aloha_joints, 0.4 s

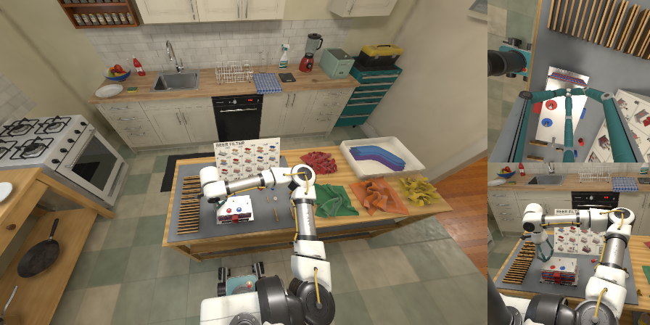R joints 102 16 -89 115 98 -91 114, 462 81 146, 3 -1 -100, 97 -26 3, 9, tips 0 -12 199, 9 5 200, -9 5 200. Torso joints 344. Base. Camera 88 -13 1002, 60 -7 -80, -11 -99 0
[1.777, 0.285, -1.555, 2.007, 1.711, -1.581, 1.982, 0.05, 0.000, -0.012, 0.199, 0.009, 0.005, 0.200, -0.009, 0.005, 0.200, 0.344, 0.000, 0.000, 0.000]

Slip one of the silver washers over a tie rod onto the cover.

[1.758, 0.286, -1.573, 2.014, 1.683, -1.567, 1.985, 0.00, 0.000, -0.011, 0.199, 0.007, 0.004, 0.198, -0.007, 0.004, 0.198, 0.344, 0.000, 0.000, 0.000]
